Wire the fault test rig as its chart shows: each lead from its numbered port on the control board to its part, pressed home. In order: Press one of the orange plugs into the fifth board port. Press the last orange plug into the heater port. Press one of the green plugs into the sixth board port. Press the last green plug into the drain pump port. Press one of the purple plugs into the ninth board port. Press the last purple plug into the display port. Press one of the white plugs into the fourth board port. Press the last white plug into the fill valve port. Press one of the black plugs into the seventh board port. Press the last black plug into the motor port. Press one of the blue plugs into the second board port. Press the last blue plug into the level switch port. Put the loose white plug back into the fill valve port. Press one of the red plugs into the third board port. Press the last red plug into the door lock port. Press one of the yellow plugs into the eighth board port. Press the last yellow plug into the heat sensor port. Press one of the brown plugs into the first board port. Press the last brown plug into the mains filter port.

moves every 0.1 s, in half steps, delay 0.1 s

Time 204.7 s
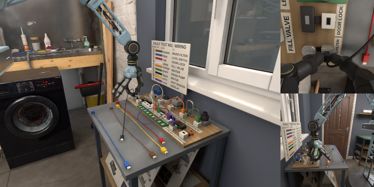C522 R484601504500600500410500455007t500484676i530621660m500514678r470623658e411447478

R500480500i500492507r500492506
R500458497i500491507m500470483r500492506
R501434496i500493505r500492506e489452482
R502426491i500495504m500469483r500492505e487446478
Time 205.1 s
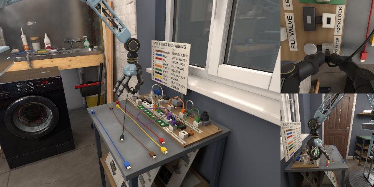C522 R484594504500600500410500455005t500485675i530612668m500514678r470613666e409441476

R508420483r500492505e486446475
R514418471r500492505e489446472
R528434446500500503500r500492505e507458468
R542462424499500504500r500492505e527472463
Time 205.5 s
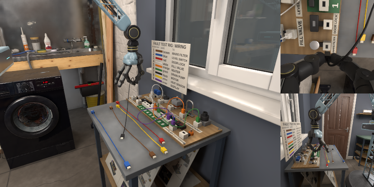C522 R487578498500600500411500455005t500485675i530607671m500514678r470604672e407430470

R553486412e543486462
R554496408e545494463
R552500407499500502500e536508479
R552500407e536512482
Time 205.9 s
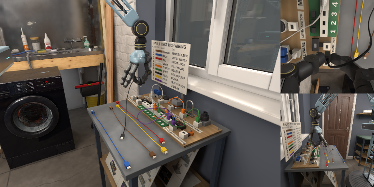C522 R498576479498600500411499455005t500485675i530606671m500514678r470598675e416428463

R554500408499500502500e543508472
R555500406499500502500e549504461
R556500405e551506458
R554504408497500500500e551508458
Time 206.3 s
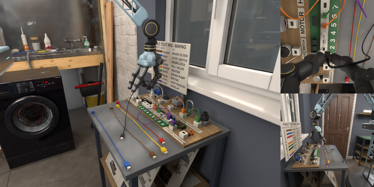C522 R510576459497600499411497455005t500485675i530606671m500514678r470598675e426430456

R549518414e550518463
R543538422499500502500e553532469
R531564446
R518582469
